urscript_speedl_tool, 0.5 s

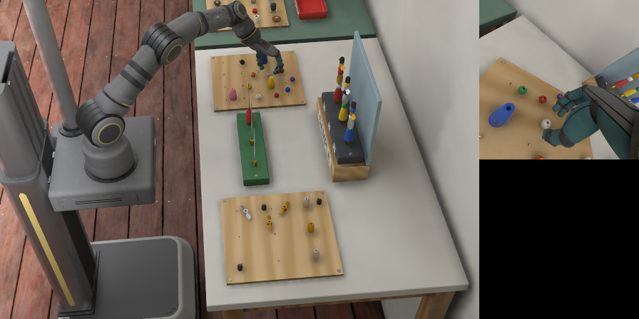R 57 1254 1517, 1 100 0, 94 -1 -35, 32, tips 13 17 104, 20 61 105, 5 61 105. Base. Camera 1286, -2 74 67, 100 3 0

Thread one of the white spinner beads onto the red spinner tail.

speedl(in_tool([0.000, 0.000, 0.022, 0.00, 0.00, 0.00]), a=5)
rq_move(200)
set_thumb([0.000, 0.005, 0.000])
set_index([0.000, -0.010, 0.000])
set_middle([0.000, -0.014, 0.000])
set_base([0.000, 0.000, 0.000])
